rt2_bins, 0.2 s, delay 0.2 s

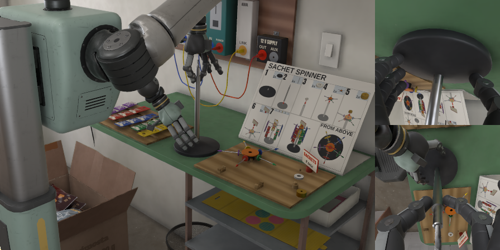R 546 -1 257, 0 0 -100, 100 0 0, 14, tips 0 -16 145, 23 88 140, 0 15 147, -23 94 137. L 527 12 37, 37 -49 -79, 71 70 -11, 94, tips 0 57 145, 23 -55 146, 0 -55 147, -23 -55 147. Base. Camera -553 -1020 682, 67 65 -37, 70 -72 0

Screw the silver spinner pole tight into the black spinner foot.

0 128 128 128 128 128 164 220 128 126 128 128 128 128 128 129 128 128 128 128 128 128 128 128 128 128 66 128 128 128 128 128 128 128 128 128 128 128 128 128 128 128
